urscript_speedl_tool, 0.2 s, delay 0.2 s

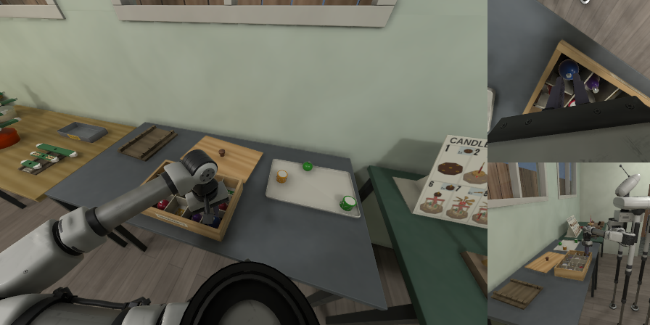R -104 496 265, 0 100 -1, -89 -1 -45, 17. Base. Camera 583, 0 70 72, 100 0 0

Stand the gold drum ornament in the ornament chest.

speedl(in_tool([-0.041, -0.198, -0.026, 0.00, 0.00, 0.00]), a=5)
rq_move(196)
set_base([0.000, 0.000, 0.00])
